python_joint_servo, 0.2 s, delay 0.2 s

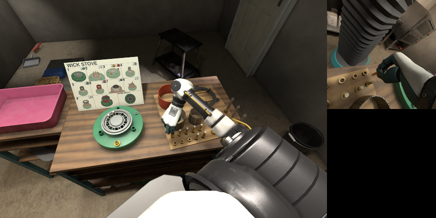R joints 5 38 96 81 -109 -95, 320 -324 118, -4 8 -100, -35 93 9, 0, tips 16 42 124, 24 54 125, 5 56 125, -10 43 56, -22 42 51. Torso joints 459. Base. Head -39 52. Camera 49 -53 775, 49 -38 -79, -62 -78 0
arm.servo_j([0.095, 0.664, 1.680, 1.416, -1.904, -1.661])
arm.gripper.move(0.000)
arm.move_thumb(0.016, 0.042, 0.124)
arm.move_index(0.024, 0.054, 0.125)
arm.move_middle(0.005, 0.056, 0.125)
arm.move_ring(-0.010, 0.043, 0.056)
arm.move_little(-0.022, 0.042, 0.051)
torso.move(0.459)
base.move(0.000, 0.000, 0.000)
head.move(-0.674, 0.901)

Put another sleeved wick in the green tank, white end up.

arm.servo_j([0.341, 0.402, 1.583, 1.183, -1.930, -1.434])
arm.move_thumb(0.016, 0.053, 0.120)
arm.move_index(0.023, 0.049, 0.124)
arm.move_middle(0.005, 0.050, 0.123)
arm.move_ring(-0.011, 0.042, 0.057)
head.move(-0.673, 0.901)
